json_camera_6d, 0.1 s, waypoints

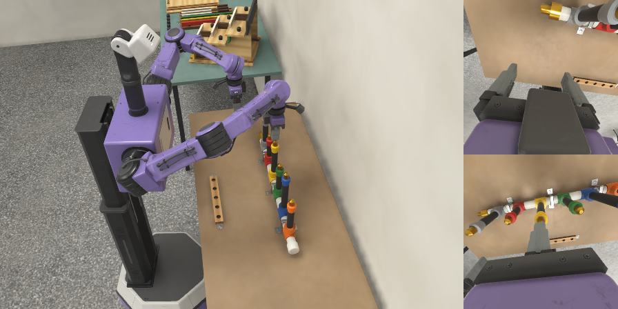R 166 -69 1625, 4 72 69, 13 68 -72, 0. L 17 -210 1852, 4 73 69, 13 68 -72, 94. Base. Camera 2146, -4 -72 -69
{"right": {"position": [0.166, -0.069, 1.625], "rotation": [0.991, -0.119, 0.064, 0.128, 0.680, -0.722], "gripper": 0.000}, "left": {"position": [0.017, -0.210, 1.852], "rotation": [0.991, -0.117, 0.063, 0.126, 0.679, -0.724], "gripper": 0.094}, "base": [0.000, 0.000, 0.000]}

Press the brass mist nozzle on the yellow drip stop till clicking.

{"right": {"position": [0.166, -0.069, 1.625], "rotation": [0.991, -0.118, 0.065, 0.129, 0.683, -0.719], "gripper": 0.000}, "left": {"position": [0.017, -0.209, 1.852], "rotation": [0.991, -0.116, 0.063, 0.126, 0.679, -0.724], "gripper": 0.094}, "base": [0.000, 0.000, -0.001]}
